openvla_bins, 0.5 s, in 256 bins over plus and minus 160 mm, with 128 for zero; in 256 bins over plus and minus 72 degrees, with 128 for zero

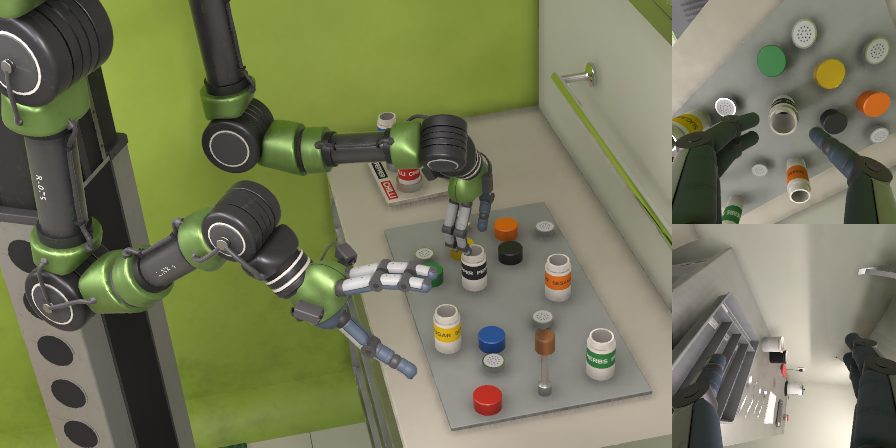R 90 117 1298, 93 30 -23, 9 -77 -63, 126, tips 0 -75 146, 12 74 147, -12 74 147. L 235 19 1923, 11 82 57, 57 -52 64, 55, tips 0 37 145, 12 -35 146, -12 -35 146. Base. Camera 1246, -10 -82 -57

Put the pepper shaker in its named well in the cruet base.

128 128 128 128 128 128 255 128 128 128 128 128 128 128 128 128 131 153 146 128 128 128 80 128 124 129 128 133 128 128 133 128 128 128 128
